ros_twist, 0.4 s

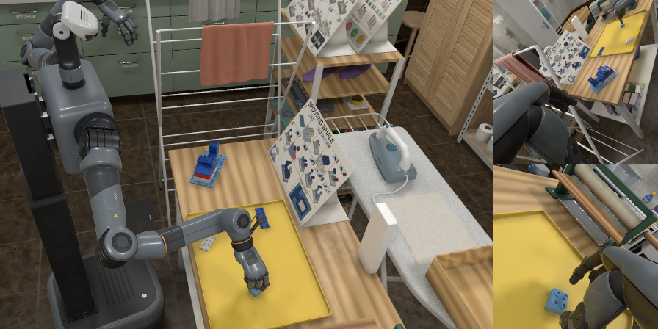R 397 -586 863, 0 1 -100, 11 -99 -1, 25, tips 16 17 124, 26 75 125, 6 43 74, -13 40 67. L 280 410 1204, 0 0 -100, -66 75 0, 96, tips 17 13 122, 29 -106 123, 6 -107 125, -18 -107 121. Base. Camera -72 -1281 2129, 37 63 -68, 89 -44 7

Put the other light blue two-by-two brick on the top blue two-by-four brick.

right_twist: {linear: {x: 0.002, y: -0.003, z: -0.009}, angular: {x: 0.00, y: 0.00, z: 0.00}}
right_gripper: {position: 0.025}
right_thumb: {thumb_x: 0.000, thumb_y: 0.000, thumb_z: 0.000}
right_index: {index_x: 0.000, index_y: 0.000, index_z: 0.000}
right_middle: {middle_x: 0.000, middle_y: 0.000, middle_z: 0.000}
right_ring: {ring_x: 0.000, ring_y: 0.000, ring_z: 0.000}
left_twist: {linear: {x: 0.000, y: 0.000, z: 0.000}, angular: {x: 0.00, y: 0.00, z: 0.00}}
left_gripper: {position: 0.096}
left_thumb: {thumb_x: 0.000, thumb_y: 0.000, thumb_z: 0.000}
left_index: {index_x: 0.000, index_y: 0.000, index_z: 0.000}
left_middle: {middle_x: 0.000, middle_y: 0.000, middle_z: 0.000}
left_ring: {ring_x: 0.000, ring_y: 0.000, ring_z: 0.000}
cmd_vel: {linear: {x: 0.000, y: 0.000}, angular: {z: 0.000}}
